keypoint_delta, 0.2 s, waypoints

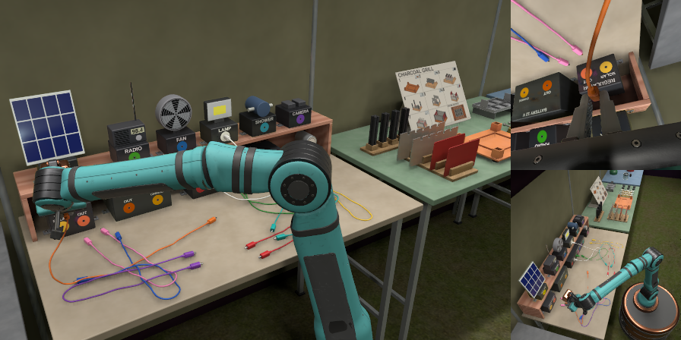R -511 647 1056, -27 69 67, -93 0 -37, 12. Base. Camera 819, 0 45 89, 100 1 0

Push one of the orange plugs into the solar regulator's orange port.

R514549544478500493501500499 B500500500
